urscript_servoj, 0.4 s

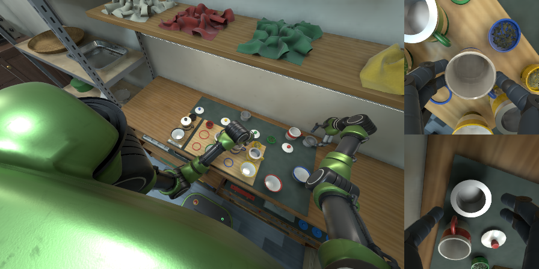R joints 16 47 51 26 -67 137, 767 -366 934, -1 0 -100, -92 -40 0, 79, tips 0 -48 145, 12 48 146, -12 48 146. L joints -27 4 117 7 -81 155, 496 24 938, 13 12 -98, 66 -75 0, 59, tips 0 38 145, 12 -38 147, -12 -38 147. Torso joints 640. Base. Camera 94 32 1630, 45 25 -86, 49 -87 0
servoj([0.2720, 0.8156, 0.8846, 0.4579, -1.1666, 2.3932]) # right
rq_move(95) # right
set_thumb([0.000, -0.048, 0.145]) # right
set_index([0.012, 0.048, 0.146]) # right
set_middle([-0.012, 0.048, 0.146]) # right
servoj([-0.4653, 0.0765, 2.0490, 0.1155, -1.4187, 2.7131]) # left
rq_move(136) # left
set_thumb([0.000, 0.038, 0.145]) # left
set_index([0.012, -0.038, 0.147]) # left
set_middle([-0.012, -0.038, 0.147]) # left
set_torso([0.640])
set_base([0.000, 0.000, 0.0000])

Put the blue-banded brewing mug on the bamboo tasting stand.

servoj([0.2689, 0.8223, 0.8109, 0.4703, -1.1052, 2.3631]) # right
set_middle([-0.012, 0.047, 0.146]) # right
servoj([-0.4600, 0.0773, 2.0282, 0.1244, -1.4088, 2.7224]) # left
rq_move(166) # left
set_thumb([0.000, 0.026, 0.143]) # left
set_index([0.012, -0.028, 0.146]) # left
set_middle([-0.012, -0.027, 0.145]) # left
set_base([0.000, 0.000, 0.0002])
